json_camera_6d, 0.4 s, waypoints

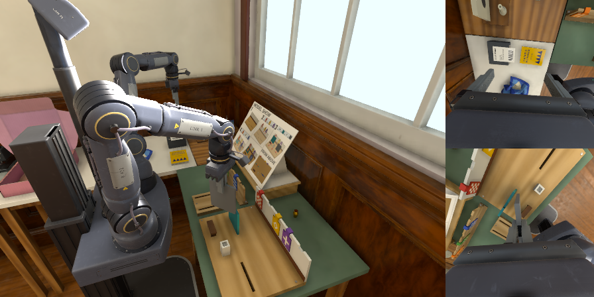R -3 134 780, 4 85 53, -51 47 -72, 7. L -273 -281 1324, 3 87 49, 31 46 -84, 110. Base. Camera 719, -3 -87 -49
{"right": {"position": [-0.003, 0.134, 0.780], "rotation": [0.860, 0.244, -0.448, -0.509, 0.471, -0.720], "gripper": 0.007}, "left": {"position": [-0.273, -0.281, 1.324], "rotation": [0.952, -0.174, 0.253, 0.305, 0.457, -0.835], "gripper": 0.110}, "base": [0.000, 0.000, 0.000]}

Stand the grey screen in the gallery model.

{"right": {"position": [0.044, 0.214, 0.693], "rotation": [0.558, 0.415, -0.719, -0.828, 0.341, -0.446], "gripper": 0.005}, "left": {"position": [-0.273, -0.281, 1.323], "rotation": [0.952, -0.174, 0.252, 0.305, 0.458, -0.835], "gripper": 0.110}, "base": [0.000, 0.000, 0.000]}
